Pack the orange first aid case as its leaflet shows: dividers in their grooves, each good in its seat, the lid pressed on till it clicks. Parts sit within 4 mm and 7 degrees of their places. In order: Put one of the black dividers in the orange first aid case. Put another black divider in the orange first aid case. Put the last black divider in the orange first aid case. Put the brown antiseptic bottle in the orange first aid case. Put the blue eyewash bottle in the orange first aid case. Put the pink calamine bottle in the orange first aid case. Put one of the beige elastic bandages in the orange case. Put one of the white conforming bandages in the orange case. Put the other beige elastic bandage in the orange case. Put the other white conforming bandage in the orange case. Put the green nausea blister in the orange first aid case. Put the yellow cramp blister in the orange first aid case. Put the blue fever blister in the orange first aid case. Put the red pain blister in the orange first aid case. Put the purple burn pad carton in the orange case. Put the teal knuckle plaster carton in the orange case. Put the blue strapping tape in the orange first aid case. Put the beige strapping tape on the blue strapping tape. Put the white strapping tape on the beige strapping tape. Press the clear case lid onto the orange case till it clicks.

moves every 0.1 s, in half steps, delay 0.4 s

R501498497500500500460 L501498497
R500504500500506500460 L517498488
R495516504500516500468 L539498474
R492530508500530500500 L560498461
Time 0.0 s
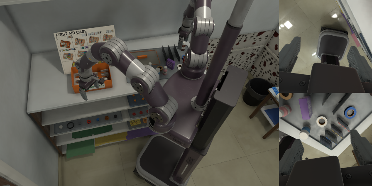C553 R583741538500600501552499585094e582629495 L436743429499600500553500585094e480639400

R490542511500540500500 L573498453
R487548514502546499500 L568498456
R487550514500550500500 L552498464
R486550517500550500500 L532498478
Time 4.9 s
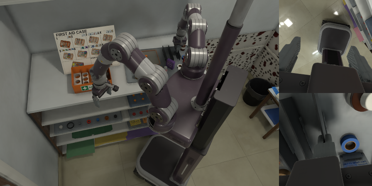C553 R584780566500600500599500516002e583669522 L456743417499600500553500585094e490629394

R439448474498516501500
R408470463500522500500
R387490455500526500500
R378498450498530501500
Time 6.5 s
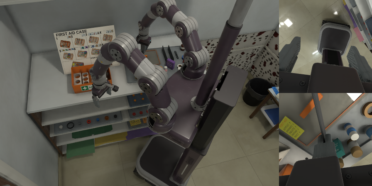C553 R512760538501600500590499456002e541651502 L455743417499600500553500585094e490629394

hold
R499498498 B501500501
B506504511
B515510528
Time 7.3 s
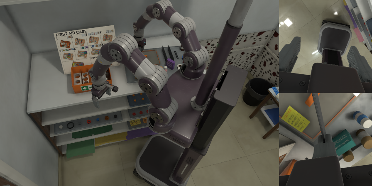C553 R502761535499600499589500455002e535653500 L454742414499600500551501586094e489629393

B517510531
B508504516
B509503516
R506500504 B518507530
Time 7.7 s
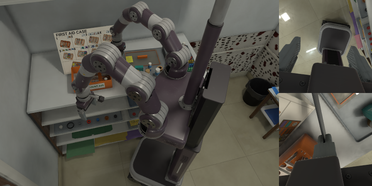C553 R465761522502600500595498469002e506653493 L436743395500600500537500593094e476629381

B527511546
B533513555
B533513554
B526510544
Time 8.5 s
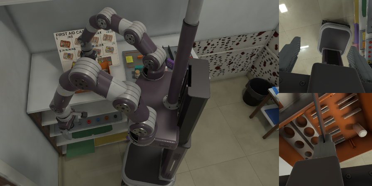C553 R420762498502600500600498491002e466653478 L419744368500600500515500599094e462629362

hold
hold
hold
hold
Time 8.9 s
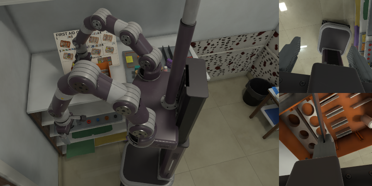C553 R417760494500600500600500494002e459652474 L421742364499600500512500599094e461629358

hold
hold
hold
R502504488
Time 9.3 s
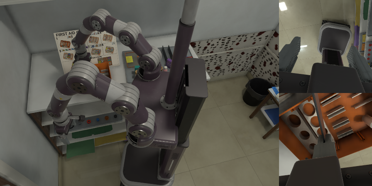C553 R416761494501600500600499494002e458653474 L419743364500600500512500599094e460629358

R502510480501498502500
R502514484
R504516494
R504514498500494500500
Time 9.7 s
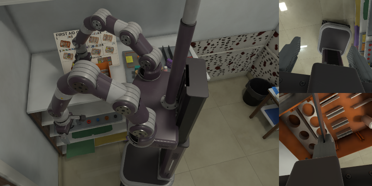C553 R416761494501600500600499494002e459653474 L420743364499600500512500599094e460629358

R502510499501488502500
R502506499501484502500
R502504499500484500500
R502504499500484500500
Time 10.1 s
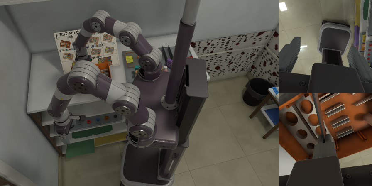C553 R416765492500600500600500495002e458655473 L420743364499600500512500599094e460629358

R502506499500486500500
R502506499500486500500
R502504499500484500500
R502502499500486500500
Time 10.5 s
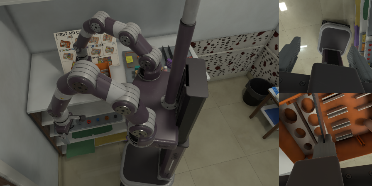C553 R416766492500600501600500507002e457656473 L420743364499600500512500599094e460629358

R502504499500488500500
R504504498
R503504497
hold
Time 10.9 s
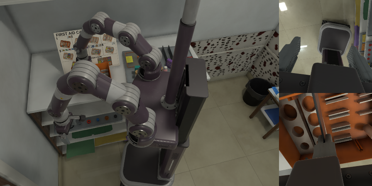C553 R416768492500600501598500518002e457657473 L420743364500600500512500599094e460629358

R502500499
hold
hold
hold
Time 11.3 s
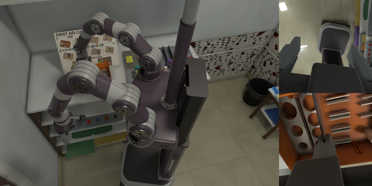C553 R416769492500600501598500522002e456658473 L420743364499600500512500599094e460629358

R502502499
R502506499
R501508497
R501510497
R502510499
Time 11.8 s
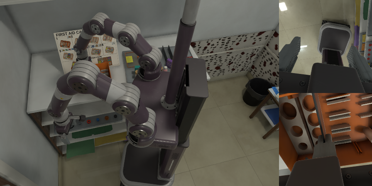C553 R416769492500600501598500522002e456658473 L420743364499600500512500599094e460629358

R504510498
R502508499
R501510497
R501508497498500501500
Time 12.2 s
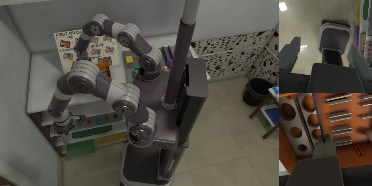C553 R416772492500600501598500522002e456660474 L420743364499600500512500599094e460629358

R504508498
R504510498
R502510499
R501508497
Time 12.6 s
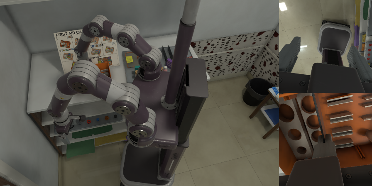C553 R416774492500600500598500522002e455662474 L420743364499600500512500599094e460629358

R501508497
R501510497
R504510498
R504508498
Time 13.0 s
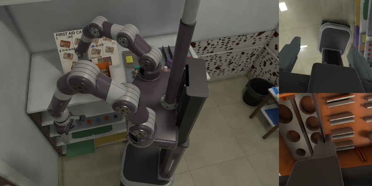C553 R416777492500600500597501522002e454664475 L420743364499600500512500599094e460629358

R501508497
R501510497
R503510497
R504510498
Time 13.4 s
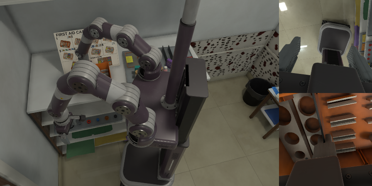C553 R416779492499600500597501522002e454666475 L420743364499600500512500599094e460629358

R504508498
R501508497
R501508497
R501508497
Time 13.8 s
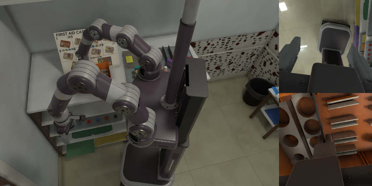C553 R416782492500600500598501522002e453668475 L420743364499600500512500599094e460629358

R503506497
hold
hold
hold
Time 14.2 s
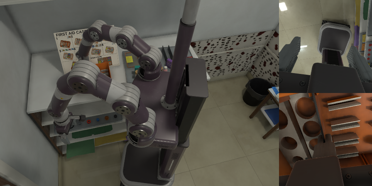C553 R416784492500600500598500522002e453670475 L420743364499600500512500599094e460629358

R503498497500498500512
hold
hold
R500496500
hold
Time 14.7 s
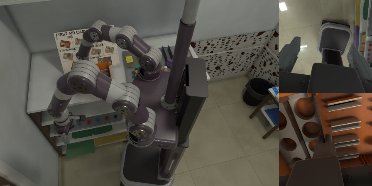C553 R416785492499600500598501522002e453671475 L420743364500600500512500599094e460629358

hold
hold
R502470499
R502442499
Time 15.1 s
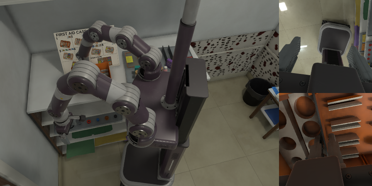C553 R416785491500600500597500523014e453671475 L420743364499600500512500599094e460629358

R502422499
R506416499500500500536
R530428509
R557446521
R589470534499502498500
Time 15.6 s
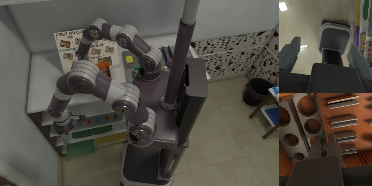C553 R416781492499600500597501523014e454666475 L419743364500600500512500599094e460629358

R611490541
R621498544
R621500544499502498500
R619500544
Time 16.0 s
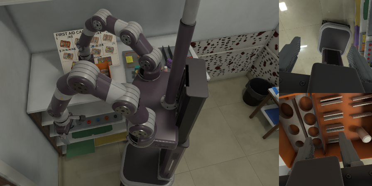C553 R422764494499600500597501523050e461652475 L420743364500600500512500599094e460629358

R619498544502502499500
R621498544502502499500
R621500544501502497500
R622500546
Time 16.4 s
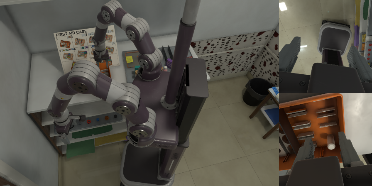C553 R446763504499600499598501522050e473645483 L420743364500600500512500599094e460629358

R619500544499502498500
R621500544
R621500544501502497500
R621502544
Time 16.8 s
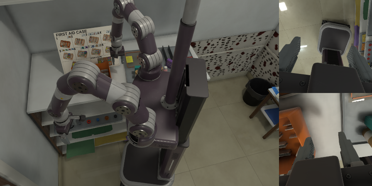C553 R472763514498600500598502520050e488642492 L420743364500600500512500599094e460629358

R619504544501502497500
R622506546
R622506546501502497500
R621506544
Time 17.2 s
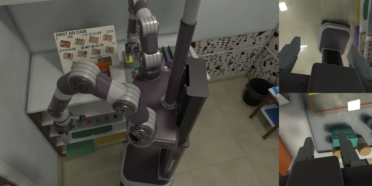C553 R494764523498600499598502519050e505642499 L420743364500600500512500599094e460629358

R618506543501502497500
R611508541
R601508537501502497500
R578504530
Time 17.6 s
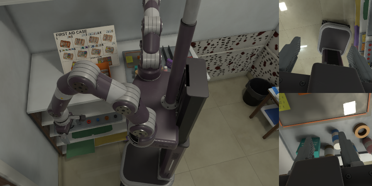C553 R523765534498600499598502518050e522646504 L420743364500600500512500599094e460629358

R551502517
R525500509
hold
hold
